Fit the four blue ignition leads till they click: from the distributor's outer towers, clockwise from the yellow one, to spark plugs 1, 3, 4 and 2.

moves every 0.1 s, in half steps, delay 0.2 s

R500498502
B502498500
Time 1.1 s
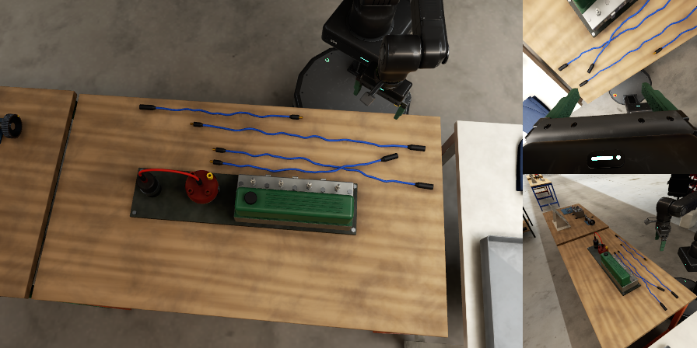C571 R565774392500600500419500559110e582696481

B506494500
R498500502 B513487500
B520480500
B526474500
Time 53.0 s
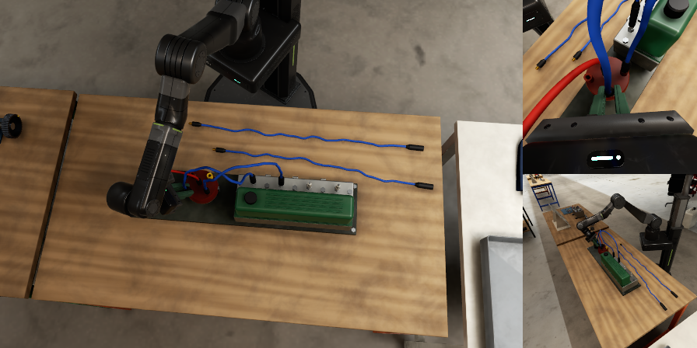C571 R435825351553579532553499415014e444737407

R500494502500500500514
hold
hold
hold
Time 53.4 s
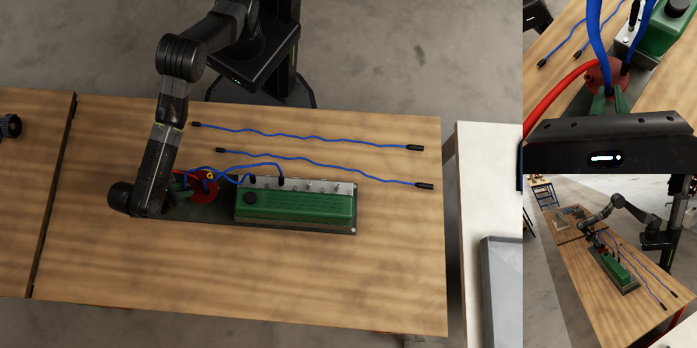C571 R435824351552579532554500416014e444737407

hold
hold
hold
hold
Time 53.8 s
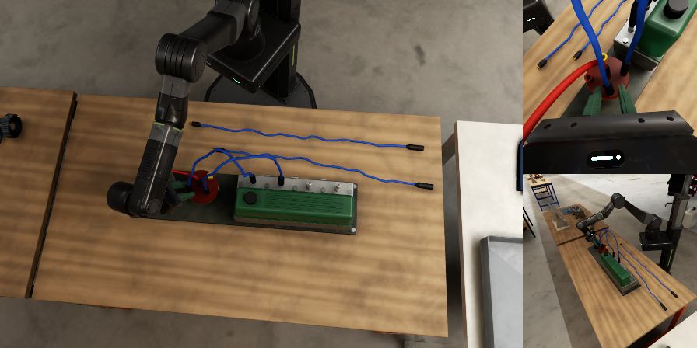C571 R435824351552579532553499415028e444737407

hold
hold
hold
R501498504
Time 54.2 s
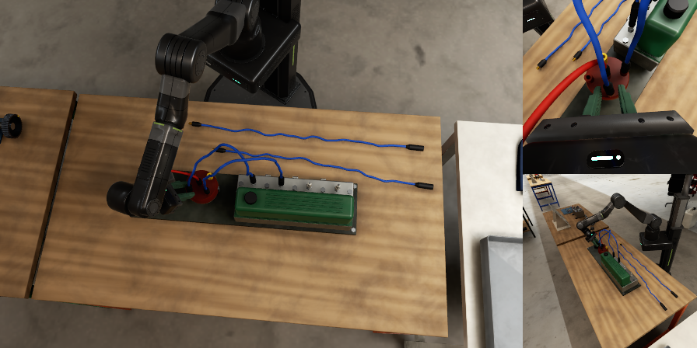C571 R435824351552579532553499415028e444737407

hold
hold
hold
R498492500
R496488500
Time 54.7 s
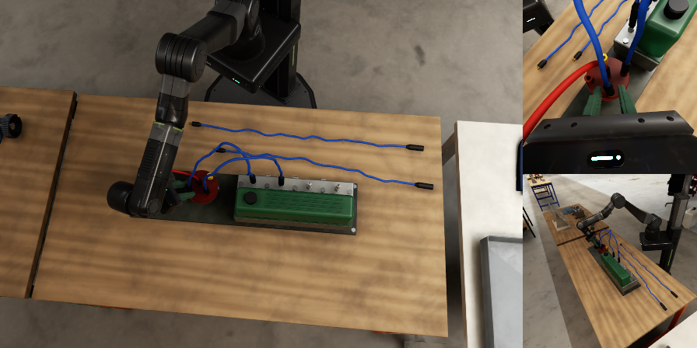C571 R436824351552579532553499415028e444737407

hold
hold
R500496502
hold
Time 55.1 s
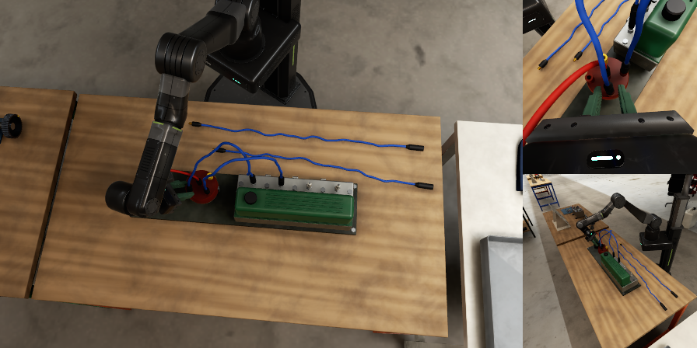C571 R435823351552579532553499415028e444736407

R500498502500500500472
hold
hold
hold
hold
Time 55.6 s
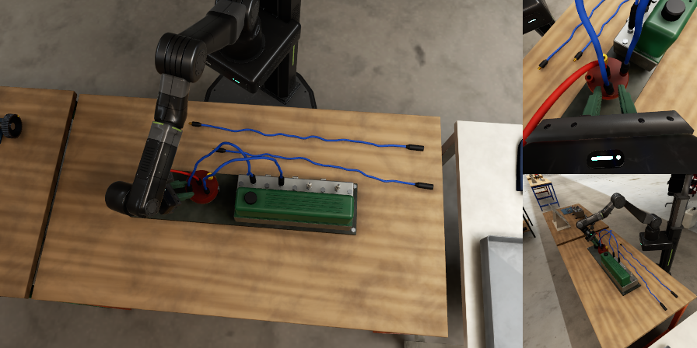C571 R435822351552579532553500415028e444737407

hold
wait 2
R500506502
R500514502
R500522502
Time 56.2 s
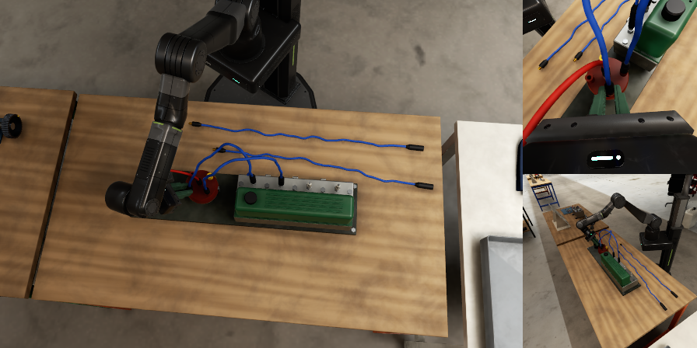C571 R435822351552579533554499416014e444737407

R500528502
R502528502
R502526502498500504500
hold
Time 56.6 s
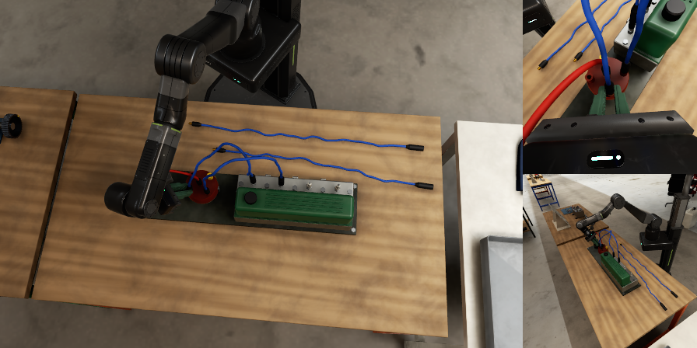C571 R435823351553578533554499416014e444738406

hold
hold
hold
hold
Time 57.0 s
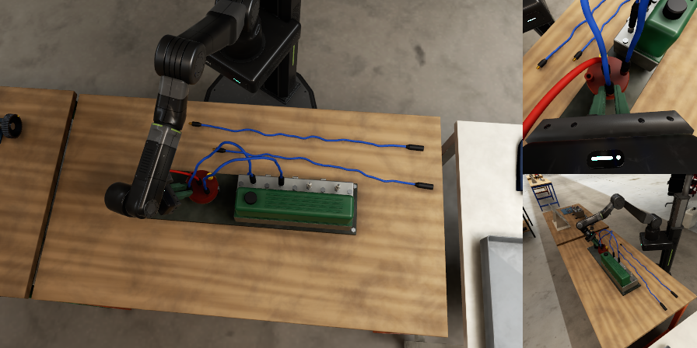C571 R435824351553578533554499416014e443738406

R502508502
R502498502
R504494502
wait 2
R502494502500500500514
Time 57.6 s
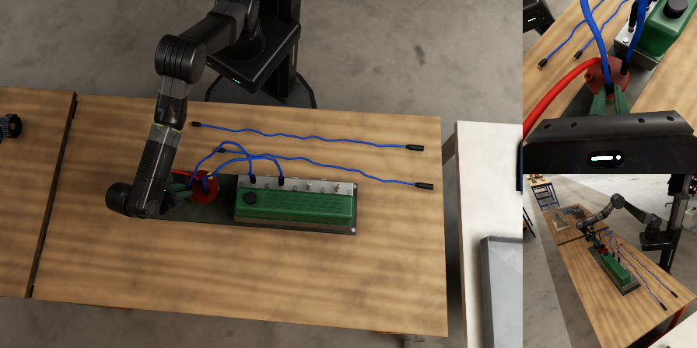C571 R435824351552579533554500416014e444737407

hold
hold
hold
hold
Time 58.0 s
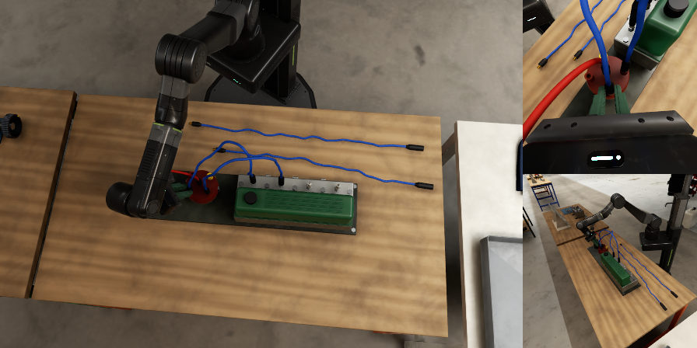C571 R435823351551579533554500416024e444737407

hold
hold
hold
hold
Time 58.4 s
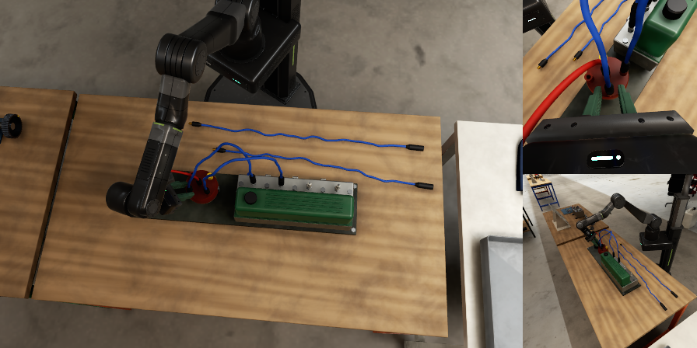C571 R435823351552579533554500416028e444737407

hold
hold
hold
hold
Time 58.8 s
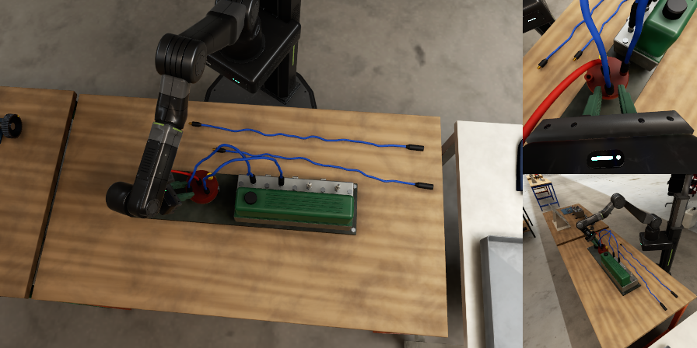C571 R435823351552579533554500416028e444737407

hold
hold
R500500504498500500472
hold
hold
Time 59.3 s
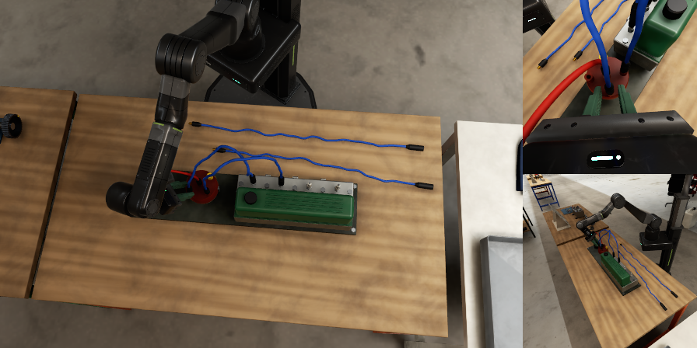C571 R435823351552579532554499416028e444737407

hold
hold
hold
hold
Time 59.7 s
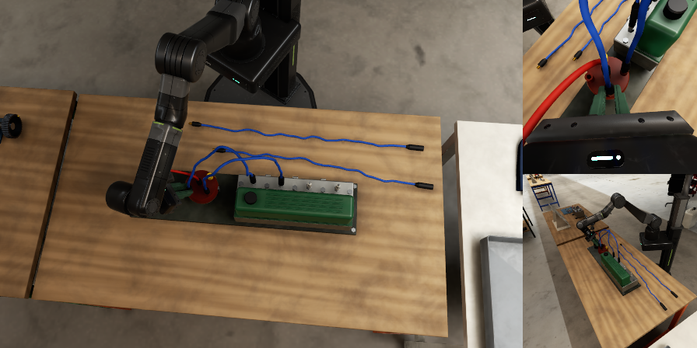C571 R435823351552579532554499416014e444737407

hold
R502494502
R502490502
hold
hold
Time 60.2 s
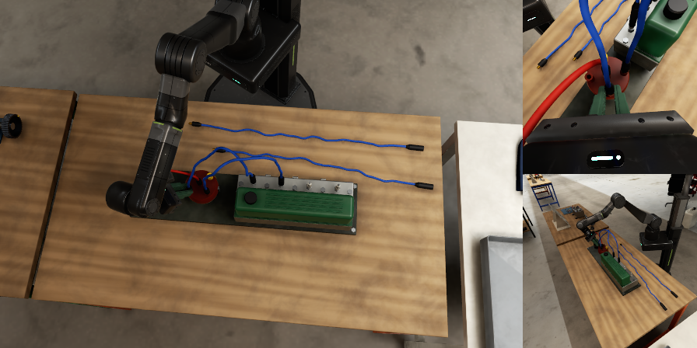C571 R435823351552579532554499416014e444736407

R500496502
R500500504
R500506504
R501512504
R501518504
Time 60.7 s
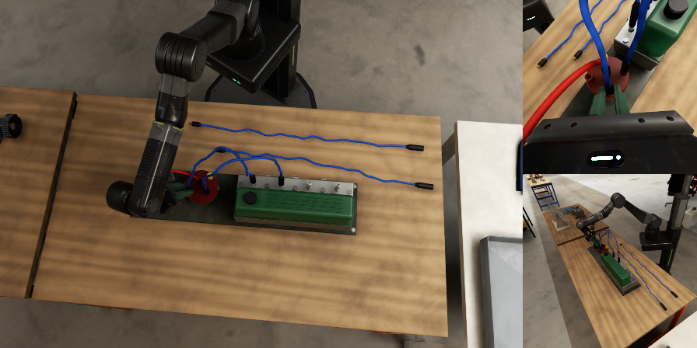C571 R435823351551580532554499416014e444736407

R501522504
R501524504
hold
hold
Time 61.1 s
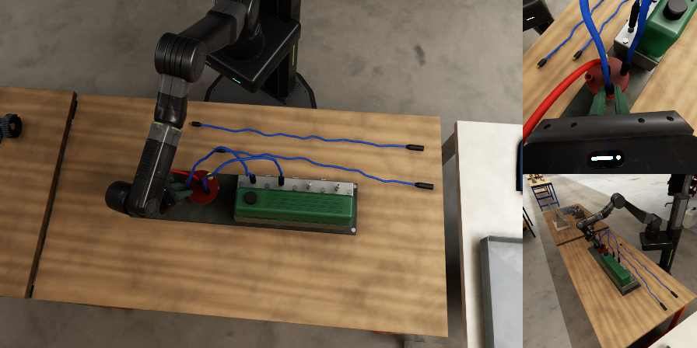C571 R435823351553579532554498416014e444737407

hold
hold
R501512504
R501502504
R501492504
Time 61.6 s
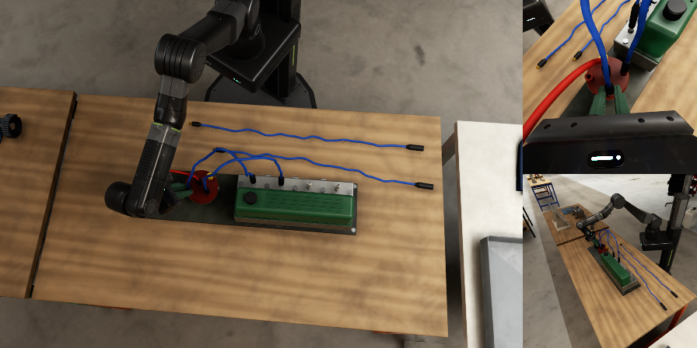C571 R435823351553578532554498416014e444738406

R501482504
R501472504
R501464504
R500470504
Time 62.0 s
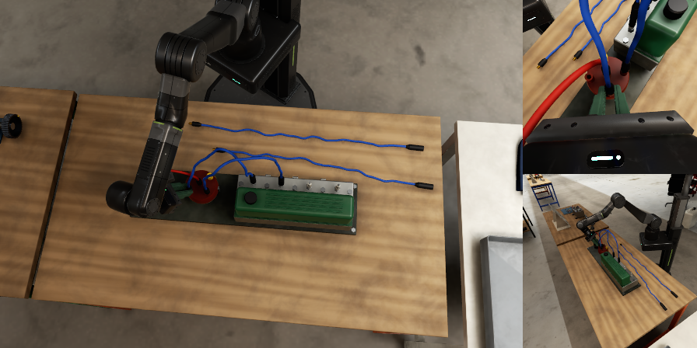C571 R435823351551580532554499416014e445736407

hold
R498502502
hold
hold
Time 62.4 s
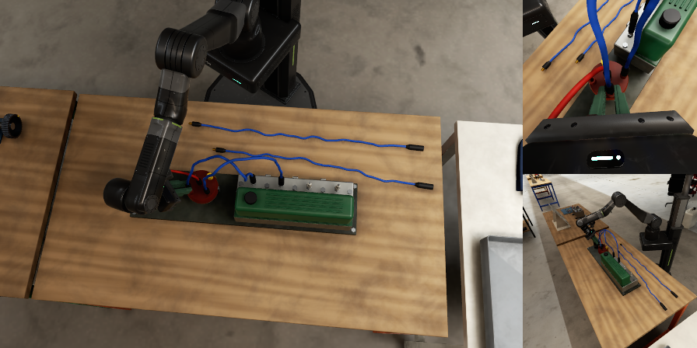C571 R435819351552579532554499416014e445734409

hold
hold
R500502500505500495500
R500506498507500491500
R500512500505500493500
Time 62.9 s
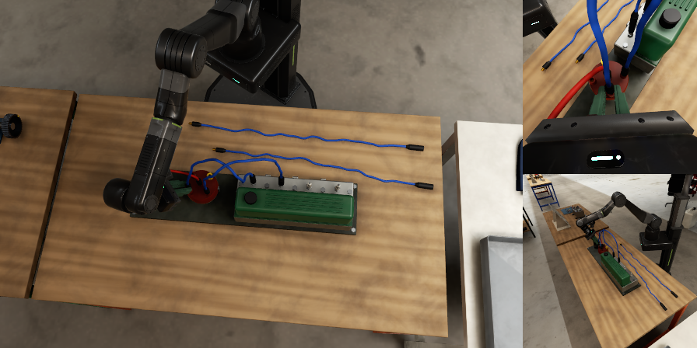C571 R435819351552579532554499416014e445734409

R502510502502500496500
R501508504
R500510502
hold
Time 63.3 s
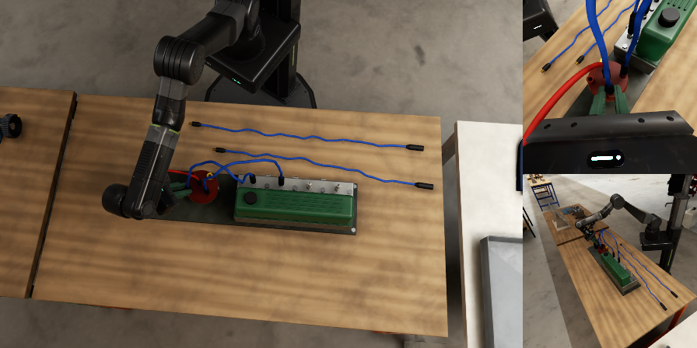C571 R435821351555576535554500416014e443738406

hold
hold
hold
hold
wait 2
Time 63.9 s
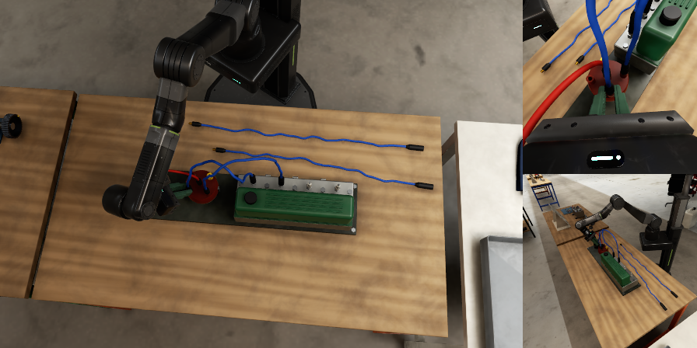C571 R435822351556575535554500416014e443739405

R502510502
R502516502
R502520502
R502524502
R502522502
hold
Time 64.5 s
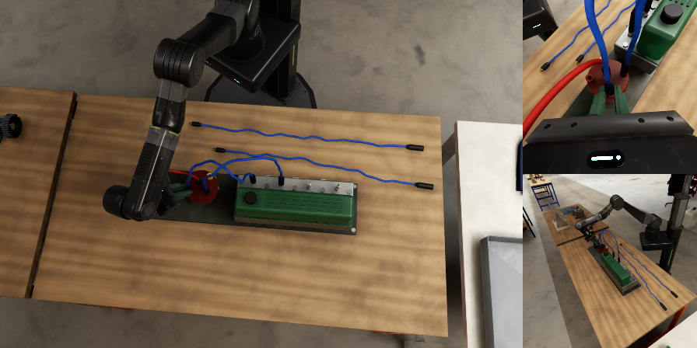C571 R435823351556575535554499416014e443740405

hold
hold
hold
hold
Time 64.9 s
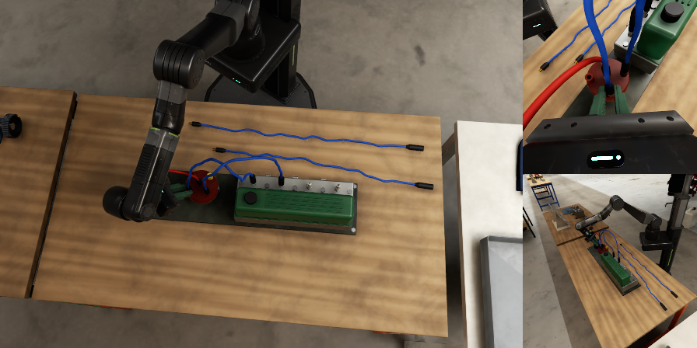C571 R435824351556574536554499416014e442741404

R502506502
R502496502
R502494502
hold
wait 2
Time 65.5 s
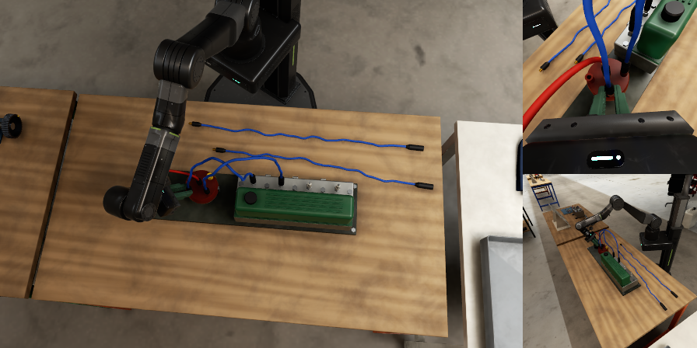C571 R435823351555575536554500416014e443740405

hold
hold
hold
hold
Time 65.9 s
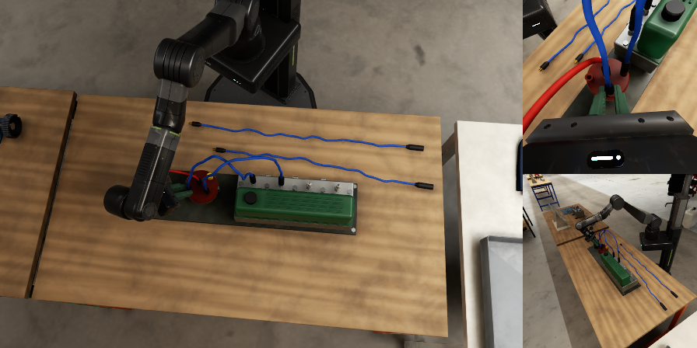C571 R435823351555576535554500416014e443739405

R502494502500502498514
hold
hold
R500498502500500500500
hold
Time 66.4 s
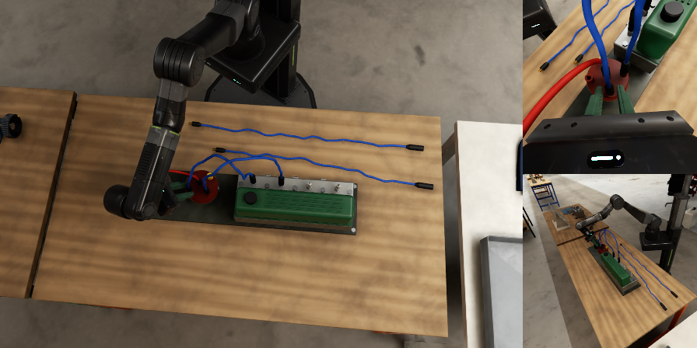C571 R435823351555576535553500415028e443739406

hold
hold
R496494501
R477478489495500507500
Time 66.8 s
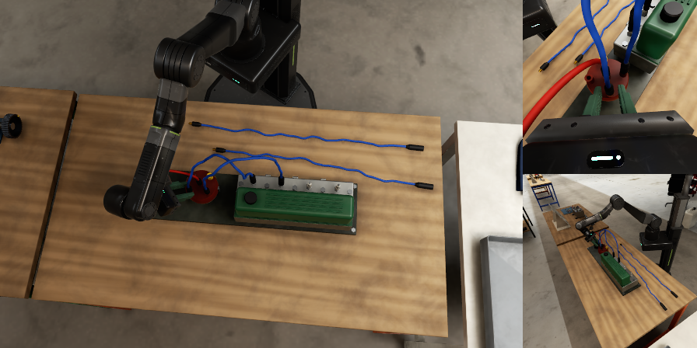C571 R435823351555576535554500416028e443739405

R461456477490502515500
R464422478482508528500
R476398485477512541500
R483380492474514549500
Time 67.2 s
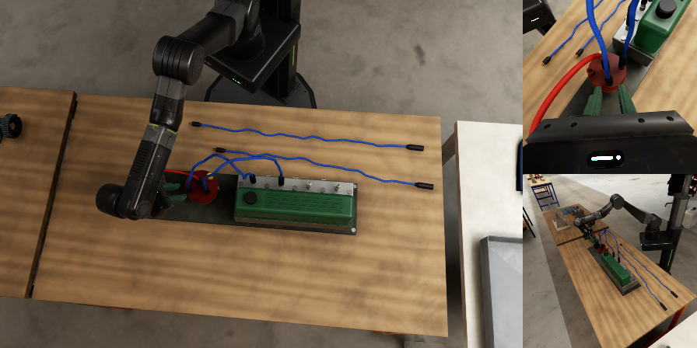C571 R430817347550581531552500415028e442738406

R482382498476518547500
R480394516481532542500
R477408538488550535500
R479424560493564525500
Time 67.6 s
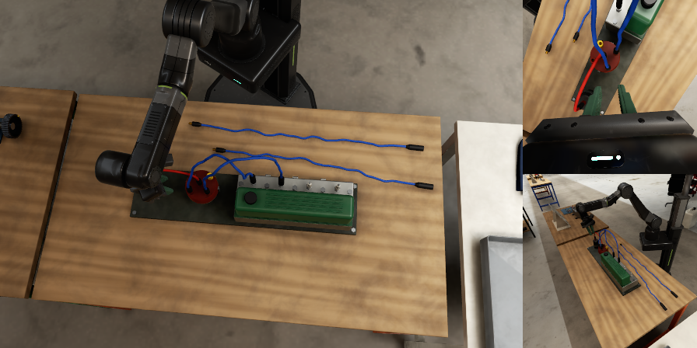C571 R426793345522597510541500409028e451720420

R479440574498572518500
R480448582500574514500
R485452589503570512500
R501470603504550517500
